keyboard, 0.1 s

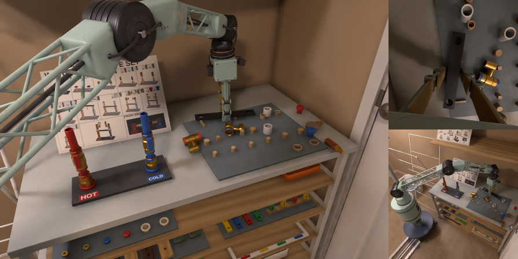R 101 587 1008, 5 100 1, 10 0 -99, 53. Base. Camera 623, -2 55 83, 100 4 0

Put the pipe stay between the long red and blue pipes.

> x27
